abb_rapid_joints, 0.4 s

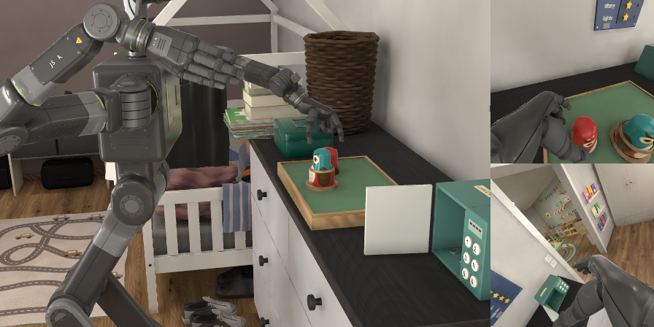R joints 87 129 -41 122 106 -59 93, 264 -480 491, 79 48 -37, 49 -87 -9, 96, tips 15 -12 123, 21 106 124, 4 106 125, -13 107 122, -28 104 102. L joints 81 70 -90 117 57 -41 83, 484 226 133, 12 -53 -84, -98 -20 -1, 55, tips 15 1 125, 15 -95 126, 6 -44 74, -10 -40 66, -21 -39 60. Torso joints 365. Camera 386 -1653 675, -7 95 -31, 100 7 -3
T_ROB_R: MoveAbsJ [87.3,128.8,-41.1,122.4,106.3,-58.6,93.0], vmax, fine, tool0;
T_ROB_R: g_MoveTo 96.0;
T_ROB_R: Set_thumb [14.9,-12.0,123.1];
T_ROB_R: Set_index [21.1,105.6,124.2];
T_ROB_R: Set_middle [3.9,106.3,125.3];
T_ROB_R: Set_ring [-12.5,106.7,121.6];
T_ROB_R: Set_little [-28.1,104.4,102.2];
T_ROB_L: MoveAbsJ [80.8,70.5,-90.2,116.7,56.7,-40.6,83.2], vmax, fine, tool0;
T_ROB_L: g_MoveTo 55.5;
T_ROB_L: Set_thumb [14.8,1.3,124.5];
T_ROB_L: Set_index [14.6,-94.7,125.5];
T_ROB_L: Set_middle [6.4,-43.6,74.2];
T_ROB_L: Set_ring [-9.9,-39.8,66.3];
T_ROB_L: Set_little [-21.4,-38.6,59.7];
Set_torso [365.0];

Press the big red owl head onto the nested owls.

T_ROB_R: MoveAbsJ [87.2,128.7,-41.1,122.3,106.2,-58.5,93.1], vmax, fine, tool0;
T_ROB_L: MoveAbsJ [78.9,68.8,-90.3,116.4,53.1,-40.5,86.1], vmax, fine, tool0;
T_ROB_L: g_MoveTo 49.3;
T_ROB_L: Set_thumb [14.8,-2.7,124.5];
T_ROB_L: Set_index [14.6,-90.7,125.5];
T_ROB_L: Set_middle [6.5,-43.7,73.5];
T_ROB_L: Set_ring [-9.9,-39.8,66.4];
T_ROB_L: Set_little [-20.6,-38.6,59.0];
